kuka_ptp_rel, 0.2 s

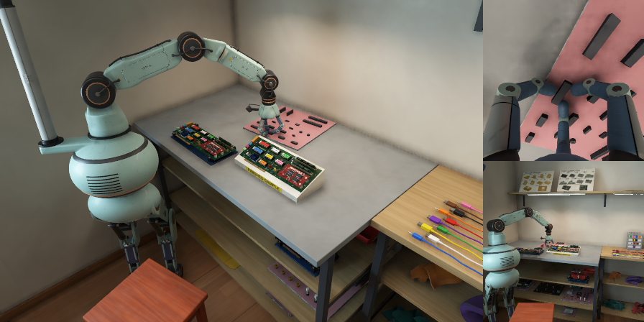R joints 78 66 59 9 54 -36, 101 -647 8, 0 0 -100, 67 -74 0, 25, tips 0 -21 132, 17 10 132, -18 10 133. Torso joints 281. Base. Camera -1304 -469 805, 83 -2 -55, -7 -100 -6

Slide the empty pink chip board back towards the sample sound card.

PTP_REL {A1 -0.01, A2 0.08, A3 -0.10, A4 -0.01, A5 0.03, A6 0.02}
GRIP(22.5)
SET_thumb({thumb_x 0.0, thumb_y 3.3, thumb_z 0.2})
SET_index({index_x -1.7, index_y -1.2, index_z 0.2})
SET_middle({middle_x 2.3, middle_y -1.1, middle_z 0.1})
